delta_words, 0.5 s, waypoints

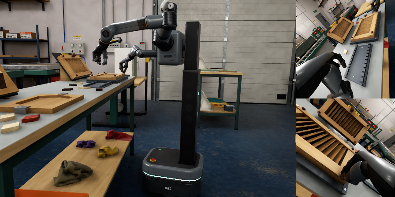R -219 135 2247, -1 100 0, -100 -1 9, 0, tips 16 40 124, 24 50 125, 6 49 124, -13 41 61. L -293 56 1562, 0 100 0, 69 0 -72, 26, tips 17 -17 108, 27 -75 109, 6 -43 74, -13 -41 66. Base. Camera 1051, 0 17 99, 100 -2 0

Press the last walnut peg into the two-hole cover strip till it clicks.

R right 3 down 4 tipright 1t502510497i500497499m500498499r500500500 L left 2 down 1 away 1 ccw 1 open 1t500501500i500500500m500500500r500500500 B500500500
